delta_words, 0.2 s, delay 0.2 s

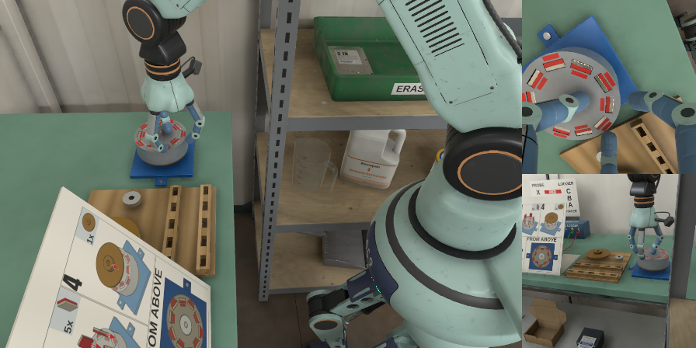R -159 508 590, -2 100 1, 52 2 -85, 47, tips 0 -31 146, 26 15 146, -29 17 147. Base. Camera 584, 3 72 69, 100 -4 0

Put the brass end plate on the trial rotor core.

R up 4 open 1t500498500i502501500m500500500 B500500500
